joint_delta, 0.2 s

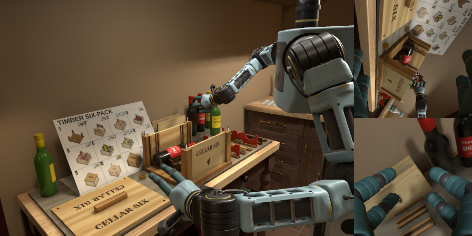R joints 71 80 -111 129 -5 -84 -123, 459 -422 216, 70 -58 -41, -71 -54 -45, 38, tips 18 -27 131, 19 27 131, -19 27 131, -19 -27 131. L joints -23 19 35 103 -81 79 -60, 391 332 171, 61 -73 -32, 49 3 87, 112, tips 19 66 131, 19 -66 131, -19 -66 131, -19 66 131. Torso joints 863. Base. Camera 222 889 533, 25 -93 -27, -97 -25 -3

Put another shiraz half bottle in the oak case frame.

R461472411393276437481501i500501500m500500500r500500500 B500500500
